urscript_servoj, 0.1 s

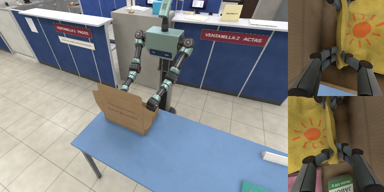R joints 39 -8 43 17 -66 0, 657 -63 67, 24 40 -89, 97 -5 24, 0, tips 0 -12 144, 12 4 147, -12 7 145. L joints 39 -11 44 8 -67 3, 658 64 66, 25 -30 -92, -97 -4 -25, 1, tips 0 17 144, 12 -2 147, -12 0 145. Torso joints 829. Base. Camera 1377 475 1122, -66 -35 -67, -46 89 -2
servoj([0.6773, -0.1441, 0.7486, 0.3021, -1.1592, -0.0071]) # right
rq_move(254) # right
set_thumb([0.000, -0.012, 0.144]) # right
set_index([0.012, 0.004, 0.147]) # right
set_middle([-0.012, 0.007, 0.145]) # right
servoj([0.6738, -0.1838, 0.7701, 0.1467, -1.1679, 0.0544]) # left
rq_move(252) # left
set_thumb([0.000, 0.017, 0.144]) # left
set_index([0.012, -0.002, 0.147]) # left
set_middle([-0.012, 0.000, 0.145]) # left
set_torso([0.829])
set_base([0.000, 0.000, 0.0000])

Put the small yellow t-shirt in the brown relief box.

servoj([0.6737, -0.1446, 0.7563, 0.3009, -1.1613, -0.0054]) # right
rq_move(255) # right
set_thumb([0.000, 0.018, 0.126]) # right
set_index([0.012, -0.023, 0.131]) # right
set_middle([-0.012, -0.013, 0.133]) # right
servoj([0.6705, -0.1839, 0.7771, 0.1462, -1.1704, 0.0538]) # left
rq_move(255) # left
set_thumb([0.000, -0.011, 0.129]) # left
set_index([0.012, 0.023, 0.131]) # left
set_middle([-0.012, 0.020, 0.133]) # left
set_base([0.010, 0.001, 0.0003])
